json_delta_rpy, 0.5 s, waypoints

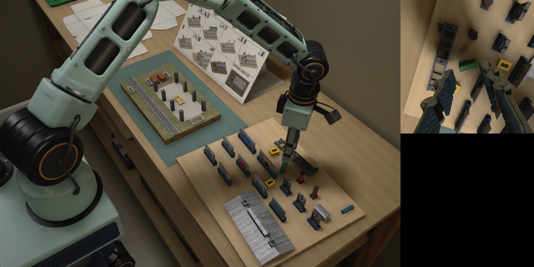R 572 -94 98, 0 0 -100, -84 -54 0, 40. Base. Camera 22 -524 871, 37 58 -73, 83 -55 -2

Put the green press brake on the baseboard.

{"arm": {"position": {"x": -0.8, "y": 1.0, "z": -54.0}}}
